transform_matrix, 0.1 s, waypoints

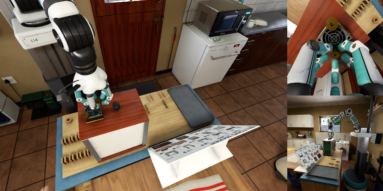R 618 63 349, -1 0 -100, -87 48 0, 30, tips 0 -23 146, 22 -7 147, 14 19 147, -14 19 147, -22 -7 146. Base. Camera 966 10 757, -51 39 -76, 57 82 4
matrix: -0.485 -0.875 -0.006 0.618 -0.875 0.485 -0.002 0.063 0.004 0.004 -1.000 0.349; gripper: 0.030; thumb: 0.000 -0.023 0.146; index: 0.022 -0.007 0.147; middle: 0.014 0.019 0.147; ring: -0.014 0.019 0.147; little: -0.022 -0.007 0.146
base: 0.000 0.000 0.000

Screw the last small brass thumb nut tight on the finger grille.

matrix: -0.454 -0.891 -0.007 0.618 -0.891 0.454 -0.002 0.064 0.005 0.005 -1.000 0.349; middle: 0.013 0.019 0.147
base: 0.000 -0.001 0.001
